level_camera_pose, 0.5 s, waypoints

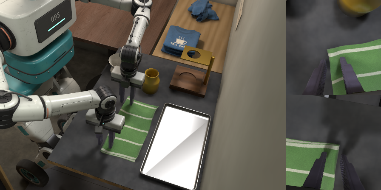R -69 942 630, -1 100 0, -95 -1 30, 32. L 3 943 855, 0 100 1, 95 0 -31, 32. Base. Camera 969, 6 72 69, 100 -8 0
R483736408499600500405499530032 L501736464500600501595500469032 B500500500

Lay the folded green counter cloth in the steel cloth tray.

R483739407500600500405500530032 L501739464500600500595500469032
